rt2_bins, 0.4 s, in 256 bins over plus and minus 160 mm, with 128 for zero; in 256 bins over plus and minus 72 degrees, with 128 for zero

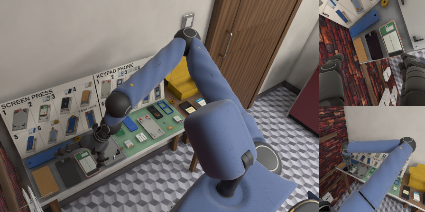R 596 139 142, 34 40 -85, -41 -75 -52, 152, tips 0 -92 177, 15 90 178, -15 90 178. Base. Camera -37 348 1057, 51 -52 -69, -64 -76 9

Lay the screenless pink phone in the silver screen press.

0 142 113 128 113 115 145 0 128 128 128 128 128 128 128 128 128 128 128 128
